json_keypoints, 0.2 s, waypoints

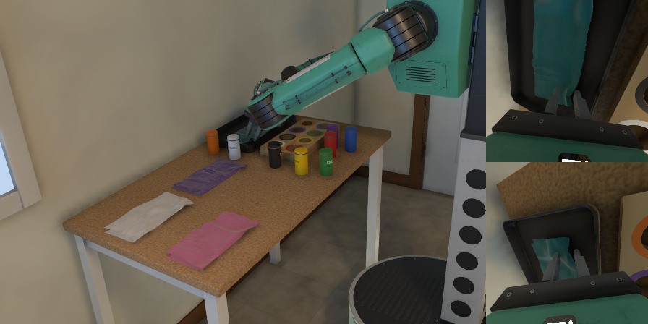R 686 -82 34, 42 0 -91, -91 0 -42, 28. L 683 83 35, 43 1 -90, -90 0 -43, 27. Base. Camera -386 1530 779, 55 -71 -43, -81 -58 -8
{"right": {"points": [635.1, -81.3, 142.3, 707.6, -81.6, 43.8, 664.5, -81.7, 23.5]}, "left": {"points": [632.0, 82.3, 143.3, 661.7, 83.4, 24.7, 704.4, 83.6, 44.8]}, "base": [0.0, 0.0, 0.000]}

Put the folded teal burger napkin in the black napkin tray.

{"right": {"points": [629.7, -81.6, 160.8, 703.5, -81.9, 62.9, 657.6, -82.0, 41.4]}, "left": {"points": [628.4, 83.0, 163.0, 654.7, 83.9, 43.2, 701.3, 84.0, 64.3]}, "base": [0.0, -0.4, 0.000]}
